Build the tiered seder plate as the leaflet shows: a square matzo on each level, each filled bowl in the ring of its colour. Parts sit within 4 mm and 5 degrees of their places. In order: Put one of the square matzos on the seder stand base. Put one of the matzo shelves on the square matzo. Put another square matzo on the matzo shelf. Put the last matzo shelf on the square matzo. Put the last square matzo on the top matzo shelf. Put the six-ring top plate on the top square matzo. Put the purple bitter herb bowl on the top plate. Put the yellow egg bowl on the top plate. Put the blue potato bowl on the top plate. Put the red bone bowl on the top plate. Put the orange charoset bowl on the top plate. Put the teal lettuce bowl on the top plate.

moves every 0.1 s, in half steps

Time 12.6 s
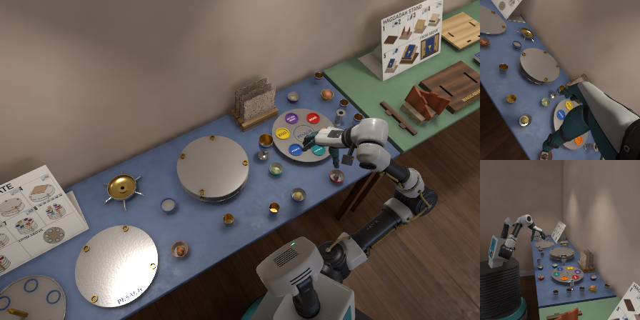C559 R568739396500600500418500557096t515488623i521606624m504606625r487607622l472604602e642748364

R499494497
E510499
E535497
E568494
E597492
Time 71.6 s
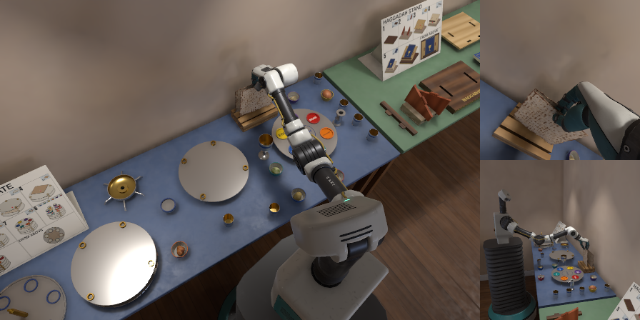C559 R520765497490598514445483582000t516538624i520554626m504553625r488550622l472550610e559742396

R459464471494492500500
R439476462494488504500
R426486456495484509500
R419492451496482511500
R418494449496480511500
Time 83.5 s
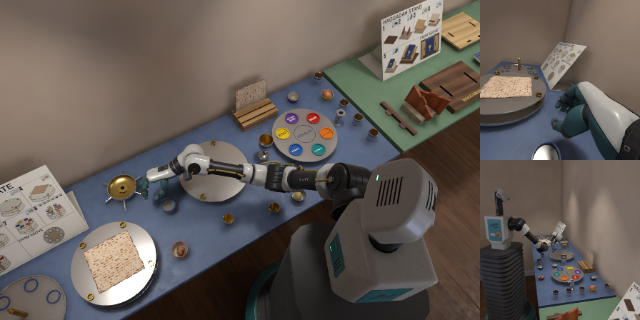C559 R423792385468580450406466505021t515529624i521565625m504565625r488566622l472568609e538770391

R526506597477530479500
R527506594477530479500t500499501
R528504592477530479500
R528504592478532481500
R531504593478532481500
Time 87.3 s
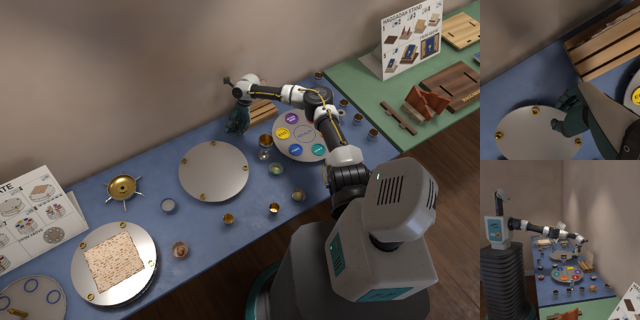C559 R491797463449552431531585542024t515527625i521566625m504566625r488566622l472568609e567721435

R504504494
R502514493502500499500
R501528491504500499500
R498538488504500499500
R494542485
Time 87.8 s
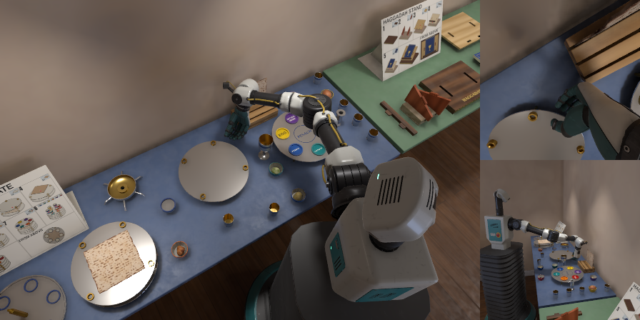C559 R490804462450554432531584543024t515527625i521566625m504566625r488566622l472568609e567728433

R491538482
R487526477496500501500
R486514473493500505500
R484504470490500508500
R484500470488500509500
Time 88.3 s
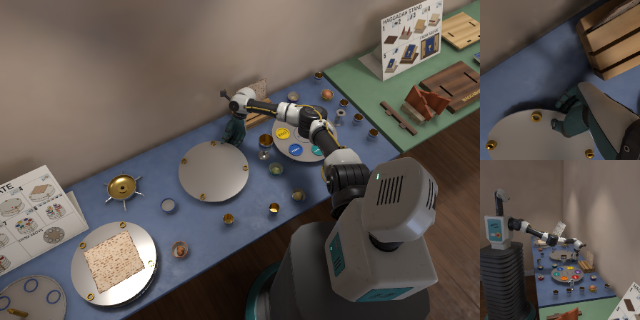C559 R486810456448548429528588539024t515527625i521566625m504566625r488566622l472568609e565738429

R487498477492500507500
R492496484495500504500
R496496491
R500496494498500501500
hold
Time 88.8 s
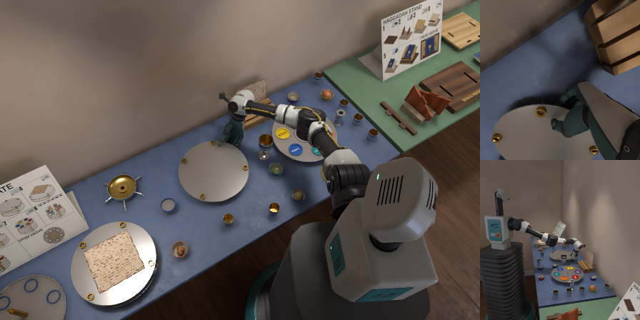C559 R484810454447544427526590535024t515527625i521566625m504566625r488566622l472568609e564740428

Rt500506499i500497500m500496500r500495500l501495500
hold
Rt500505500i500497500m500495500r500495500l500495500
Rt500503500i500497500m500495500r500494500l500496500
Rt500503500i500497500m500495500r500495500l500496500
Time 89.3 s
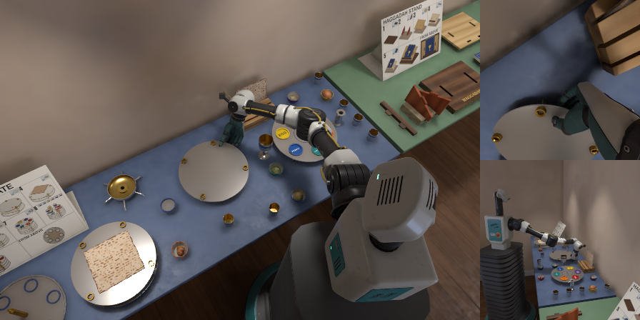C559 R484810454447544427526590535012t515534624i521562625m504560625r487559622l472562609e564740428

Rt500504500i500497500m500495500r500494500l500501500
Rt500504500i500496500m500495500r500494500l500501500
Rt500504500m500495500r500494500
Rt500499500i500496500m500495500r500499499
Ri500496500m500500499
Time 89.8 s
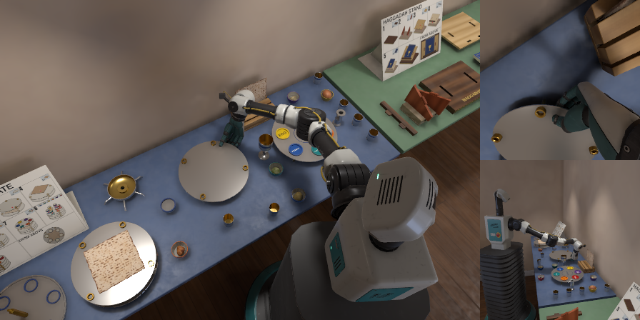C559 R484810454447544427526590535005t515536625i521556625m504554626r487556623l472563609e564740428

Ri500496500m500500499
Ri500496500
R503494497t500506498i500498499m500498499r501498499
Rt502521492i499490495m500494497r501496499l500499500
Rt504533484i499484492m501490496r501495498l500498500
Rt505534482i499481491m501489495r501494497
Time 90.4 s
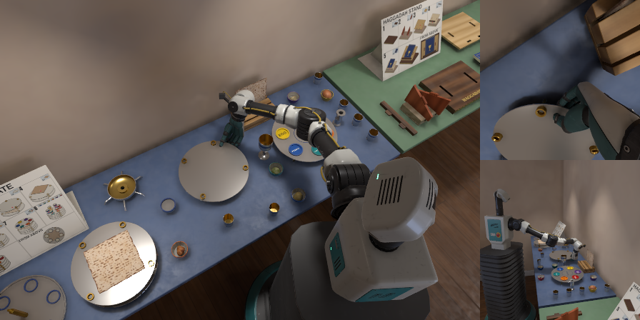C559 R484810454447543427526590535000t515540623i521554625m504554625r488556622l472562609e564740428

Ri499481491r501493497l501498500
Rm500489494l501497499
hold
hold
R502490495498500501500
R502486495497500503500
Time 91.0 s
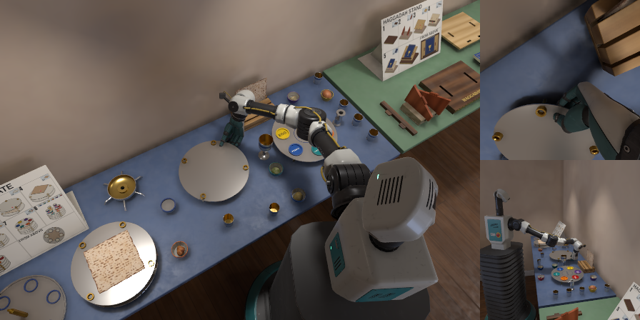C559 R484810454447543427525590535000t515541623i521554625m502554625r488555622l473561609e564739429

R502478493495500508500
R503470490492500512500m502489494l500499500
R501462491489500515500
R502458489486498518500
R502458489482498520500
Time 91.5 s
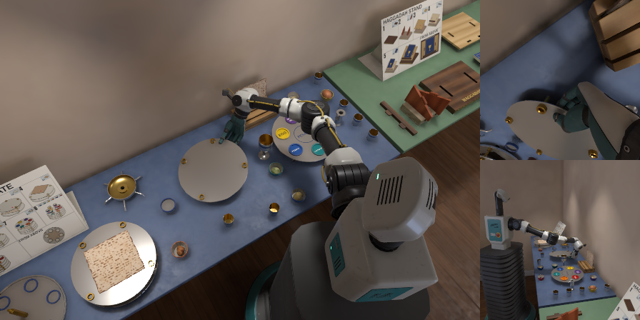C559 R484803452443530424514595527000t516541623i521554625m503552624r488552620l473560609e567733431

R502460489478496521500t503531483i499480490r500498499l500499500
R501464487474496523500
R501464485472496523500
R500462483474496521500
R501458485477496517500t504533482i500482491r500499500
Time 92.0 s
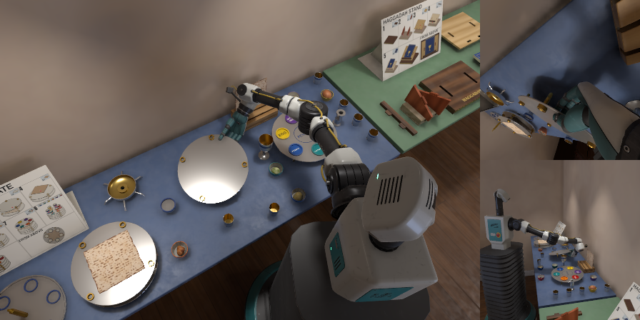C559 R483794450442502419495600506000t516539623i520553624m503553624r488552620l473559609e565735431

R501454487483496513500
R499450485488498509500
R492456479491498505500
R484468470491496504500
R470488454488496502500
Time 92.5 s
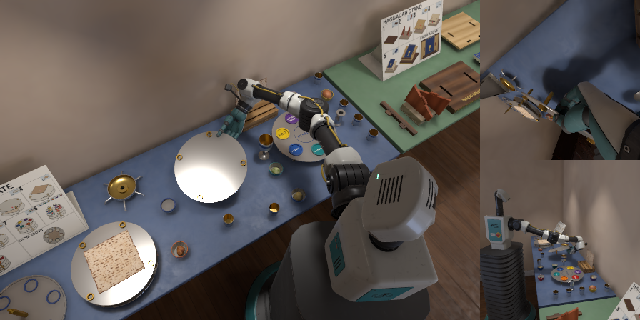C559 R481784446445491417488599497000t515539623i518553624m502554624r488552621l473559609e565732432

R455502442484496504500
R443510434482496505500
R436510432482494505500
R433506429484494504500
R430500428486494503500
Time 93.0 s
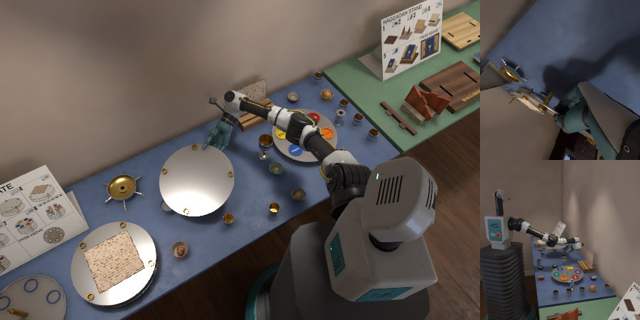C559 R468787433449481416486598487000t515539623i518553624m502554624r488552621l473559609e555744424

R432492427488496502500
R431486426487496501500
R434480427
R436476426491498499500
R437474425
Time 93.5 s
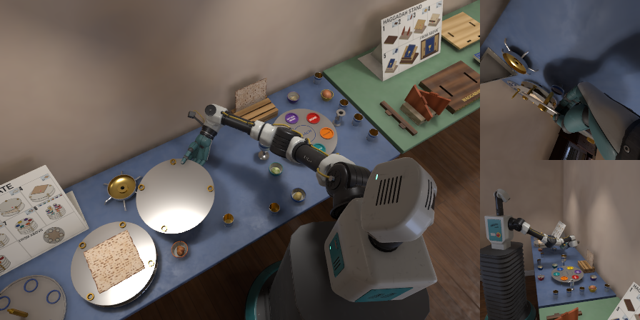C559 R449785415452475416486597479000t515539623i518553624m502554624r488553621l473559609e542751415

R437474423t504534482m503487494
R438474421497504499500
R439476418497506499500
R440476416497506499500i501483492m499488494
R442478415499508498500
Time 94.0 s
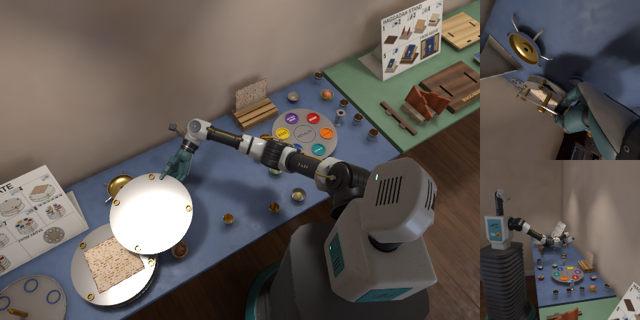C559 R432780395450476417487597479000t514539624i518552624m507555625r488555622l473559609e534756405

R441478413502510499500i500485493r500495498
R444478414502510499500i496488494
R448480415501510502500
R452480418501512502500
R455482421503512501500t506534482i499484493m499486493
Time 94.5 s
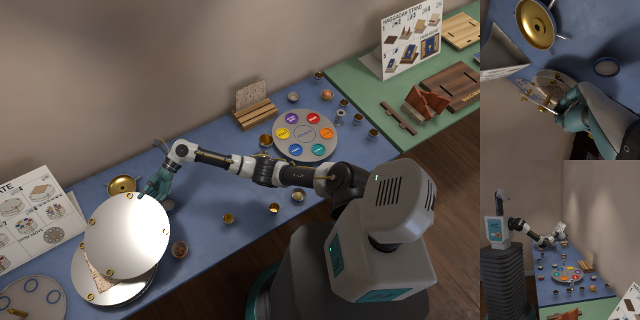C559 R415777372442480421486598485000t514539623i520553624m506556625r487555622l473559609e527762390

R458480422503512501500
R464480428501512502500
R471482436501510502500
R480486454501508502500
R489488470
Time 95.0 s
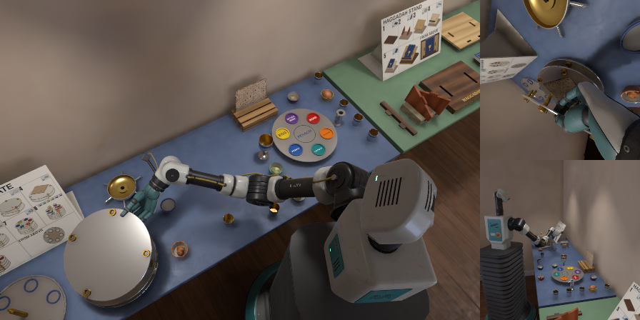C559 R406774356435484426485598491000t513539623i520553624m504555625r487554621l473559609e522765375

R495490487496502501500
R500494496t508534481
hold
hold
hold
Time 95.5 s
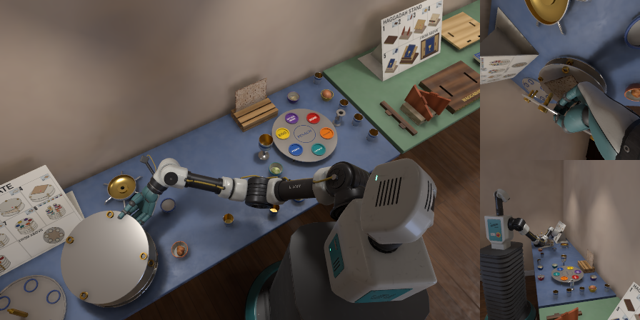C559 R405773354434484426485599491000t514539623i520553624m504555625r487554621l473559609e521765374

R503498497
R503506497495502504500
R505518496496504506500
R506524498496504506500
R506524498496502506500
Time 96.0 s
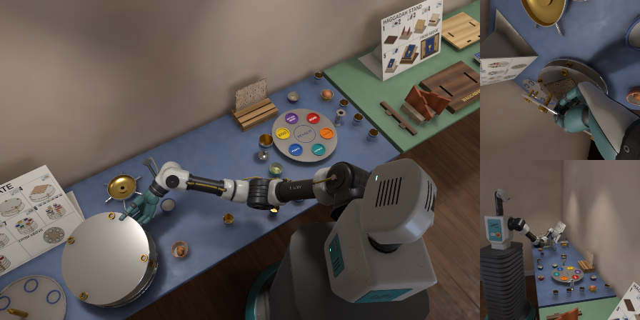C559 R405777354433482428483598491000t514539623i520553624m504555625r487554621l473559609e523767373

R505520496
R505516496500500500500
R504512499504502494500
R503510501508502486500
R503508503514502480500
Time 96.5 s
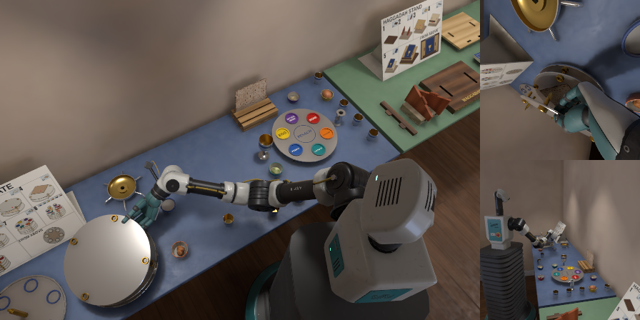C559 R405783354432487428487599495000t514540623i520553624m504555625r487554621l473559609e523767372

R505506507517502477500
R506508504521502475500
R506508504521502475500
R503510503522502474500t508532482
R503510503522502474500
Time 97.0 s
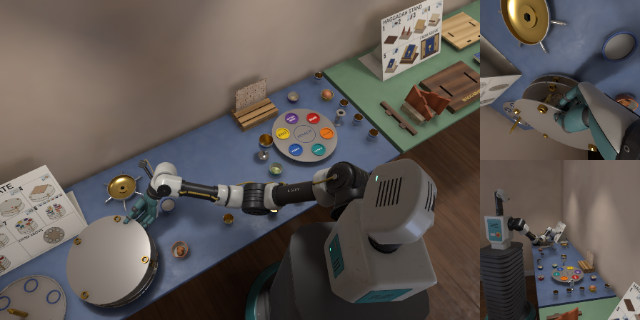C559 R406788356431515430508599513000t515541623i520554625m504554625r487553621l473559609e517763367

R503510501521502475500
R503510501521502475500
R503510501517502477500t507530484i499482492m501487492r501495498
R503512501513500482500
R505514502508500488500
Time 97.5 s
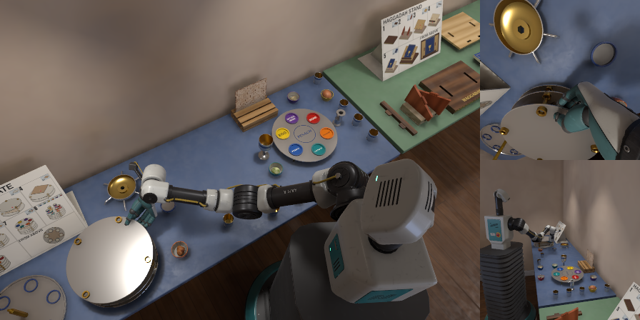C559 R406793357435540435527592529000t515542622i523554625m504554625r487555622l473560609e510756361

R505510502
R504508500503502497500t505523489i497487494m501489494r501495498
Rt502508497i499496498m500496498r500498499l500499500
R502500499t500499500i500501500m500501500r500501500l500501500
Rt500497500i501503500m500503500r500503500l500502500
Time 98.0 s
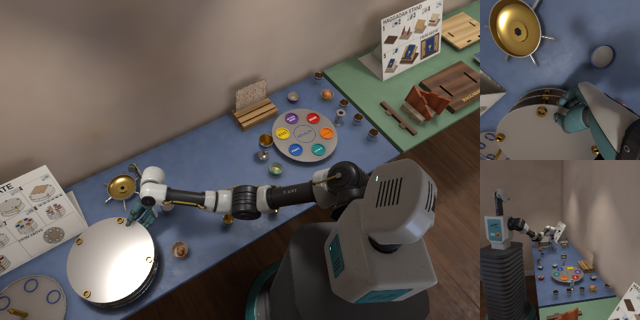C559 R406795357436543436530590531000t515540623i523555625m503555626r486556622l473562609e509755360

Rt501496500i501505500m500505500r500505500l500503500
Rt501488501i500511500m500510500r500508499l500506500
Rt500488502i499509500m501509500r501508499l500508500
Rt500492501i498505500m501506500l500503500
hold
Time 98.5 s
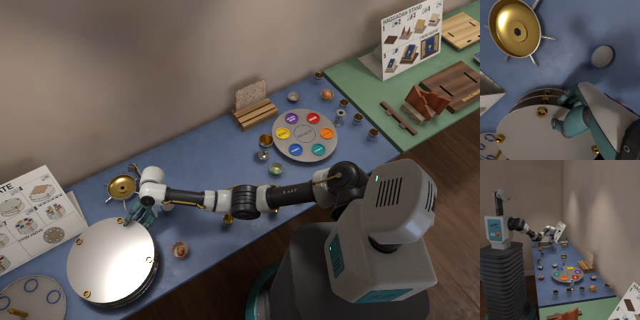C559 R406795357436543436530590531022t515529624i522566625m504565626r487565621l473569609e509754360

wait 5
R502496499
hold
hold
R508494503501500497500
R512494510505500496500
R520490518508500493500
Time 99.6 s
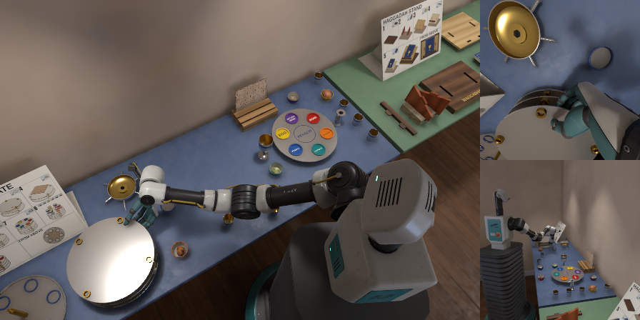C559 R407795359437545437532589532023t515528624i521566625m504566626r488567621l473568609e509754361

R527486522509500490500
R528472524508500493500
R527462526505498496500t500503501i500497500m500497500r500497500l500497500
R523452532504494500500t500508499i500495499m500497499
R519450540507490506500t500503500i500498500m500497500
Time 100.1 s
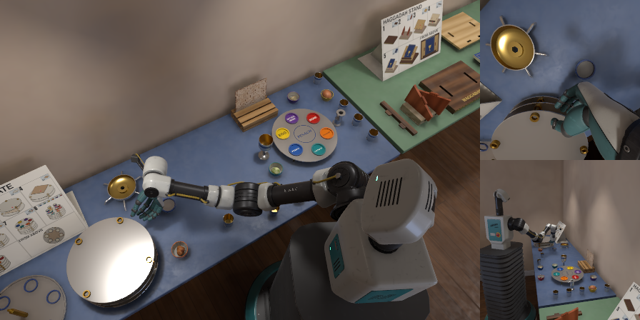C559 R413789366440552439535586538018t515530624i521563625m504564625r488565621l473566609e511756364

R519458557512484508500t501511497i499494499m500496499
R521470573518480508500t500499500i500501500m499500500
R523478583524476506500t499497501i500501500m500501500
R524482587526472507500m500501501
R526482591528472506500
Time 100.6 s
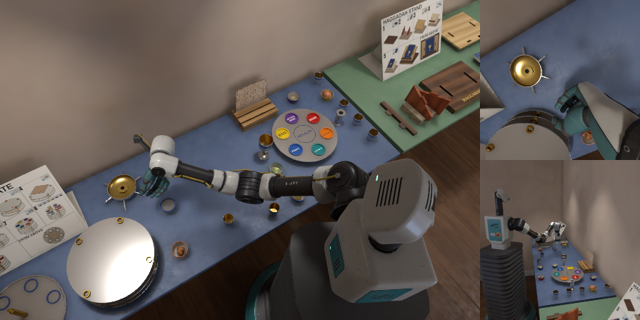C559 R418782385448558437521579557016t515532624i521562625m504563625r488564621l473565609e513756376

R525484589528472506500
R525482589528472506500
R527482588528472506500
R527480588530472506500
R529480587530472506500
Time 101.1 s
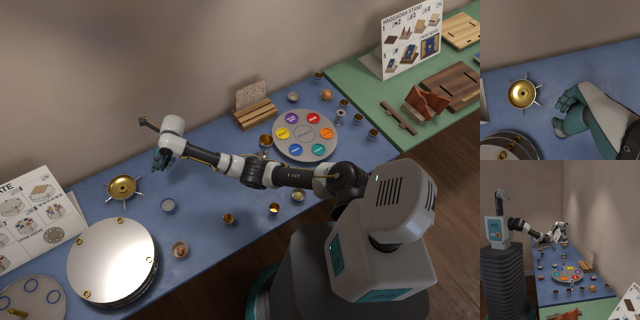C559 R425779409460571442500563578017t515531624i521562625m504563626r488564621l473565609e517754388

R528480586529474504500
R527480584527474505500
R527480576526476505500
R524482568523478504500
R518486547518484502500
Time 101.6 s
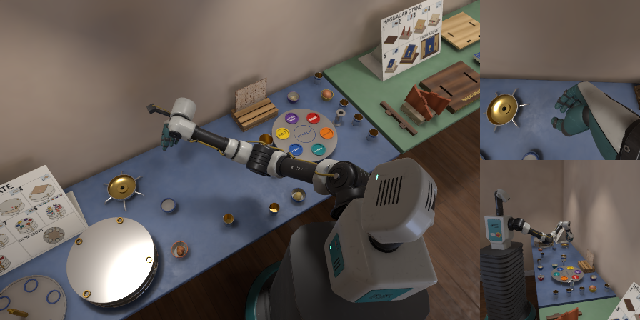C559 R432775430469582452479543588017t515531624i521562625m504563626r488564621l473565609e523751399

R513488529511490502500
R507492512
hold
R503498497502500499500
hold
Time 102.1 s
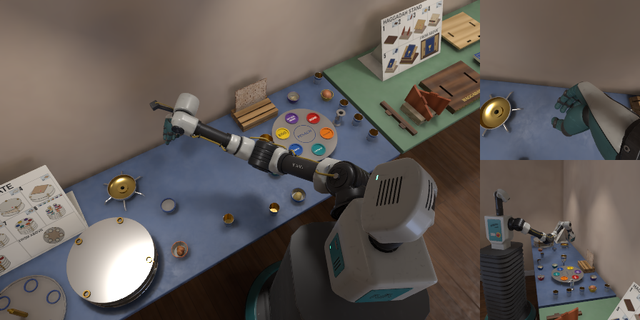C559 R433774435471585455474538589017t515531624i521562625m504563626r488564621l473565609e524751401

hold
B501502496
R501496497 B504508484
B508515468
B512522453
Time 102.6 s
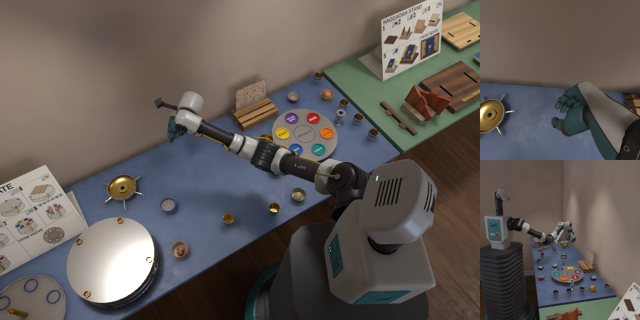C559 R438775439469585457479538590017t515531624i521562625m504563626r488564621l473565609e527751400

B516528441
B517531435
B517531434
B516529438
B514525446
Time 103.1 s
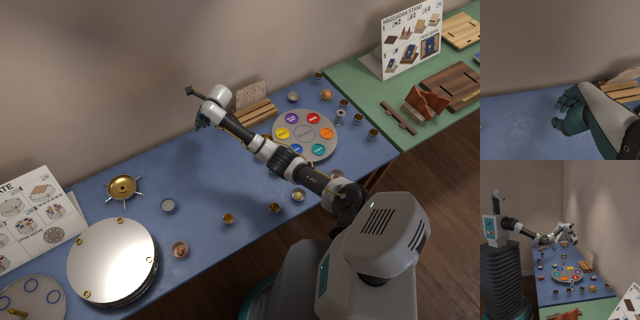C559 R461774452461585465498537593017t515531624i521562625m504563626r488564621l473565609e541751395

B511519460
B507512475
hold
hold
hold
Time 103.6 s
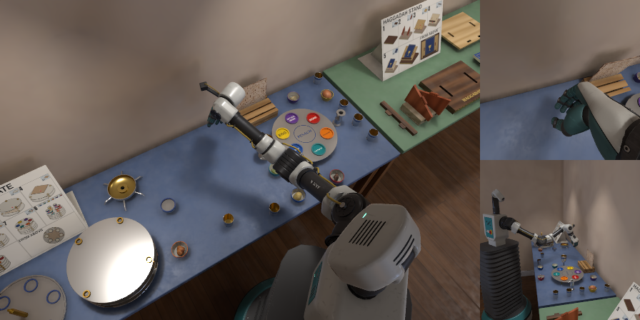C559 R473775457457585469508538592017t515531624i521562625m504563626r488564621l473565609e546751392

hold
hold
hold
hold
hold
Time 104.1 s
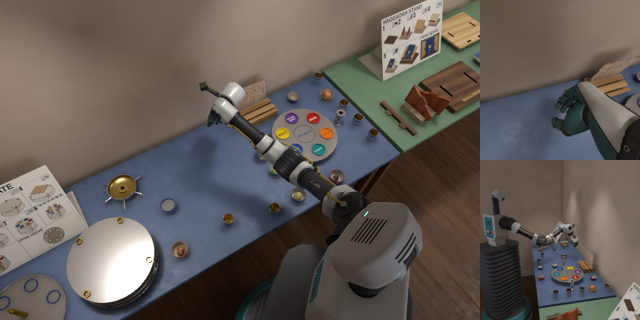C559 R473775457457585469508538592017t515531624i521562625m504563626r488564621l473565609e546751392

hold
R507494505503498500500
R514492512507492499500
R525488528513486496500
R537486544519480497500
